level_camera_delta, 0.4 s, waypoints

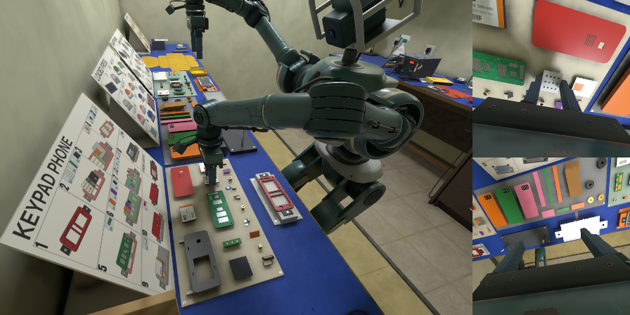R -141 200 945, 0 100 0, -30 0 95, 110. L -53 459 520, 1 100 1, -31 -1 95, 36. Base. Camera 480, 3 59 81, 100 -5 0

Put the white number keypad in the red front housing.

L532483487500500500499
